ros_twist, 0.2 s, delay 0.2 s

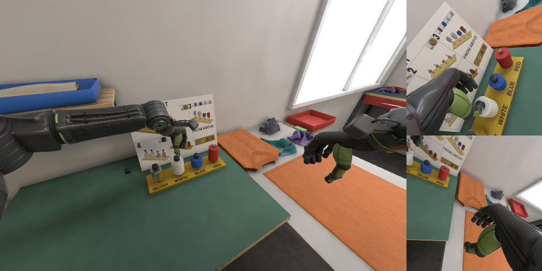R 379 -300 230, -1 0 -100, 100 9 -1, 49, tips 14 15 124, 21 79 125, 4 79 125, -13 80 122, -28 81 110. L 572 94 144, 1 0 -100, -98 21 -1, 38, tips 15 -20 124, 21 -73 125, 4 -74 125, -13 -73 122, -27 -76 109. Base. Head 0 32. Camera 111 -1 494, 85 0 -52, 0 -100 0

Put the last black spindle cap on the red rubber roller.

right_twist: {linear: {x: 0.000, y: 0.000, z: 0.000}, angular: {x: 0.00, y: 0.00, z: 0.00}}
right_gripper: {position: 0.050}
right_thumb: {thumb_x: 0.000, thumb_y: 0.000, thumb_z: 0.000}
right_index: {index_x: 0.000, index_y: 0.000, index_z: 0.000}
right_middle: {middle_x: 0.000, middle_y: 0.000, middle_z: 0.000}
right_ring: {ring_x: 0.000, ring_y: 0.000, ring_z: 0.000}
right_little: {little_x: 0.000, little_y: 0.000, little_z: 0.000}
left_twist: {linear: {x: -0.084, y: 0.204, z: -0.026}, angular: {x: -0.01, y: -0.03, z: 0.31}}
left_gripper: {position: 0.038}
left_thumb: {thumb_x: 0.000, thumb_y: 0.000, thumb_z: 0.000}
left_index: {index_x: 0.000, index_y: 0.000, index_z: 0.000}
left_middle: {middle_x: 0.000, middle_y: 0.000, middle_z: 0.000}
left_ring: {ring_x: 0.000, ring_y: 0.000, ring_z: 0.000}
left_little: {little_x: 0.000, little_y: 0.000, little_z: 0.000}
cmd_vel: {linear: {x: 0.000, y: 0.000}, angular: {z: 0.00}}
head: {pan: 0.00, tilt: 0.00}
